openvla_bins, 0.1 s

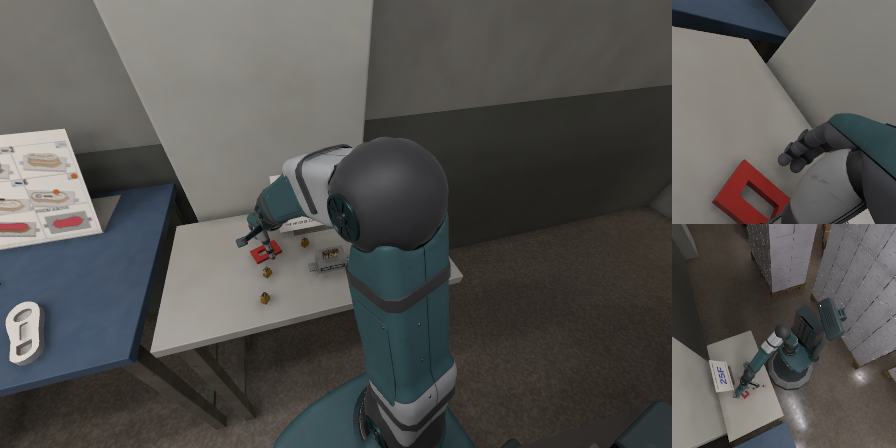R -197 54 756, 0 72 69, -57 -57 59, 76, tips 15 0 126, 21 89 126, 4 93 125. Base. Head -27 44. Camera 1423, 0 -72 -69

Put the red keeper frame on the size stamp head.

128 128 128 128 128 128 171 128 128 128 128 126 128 128 124 128 128 128 128 128 128
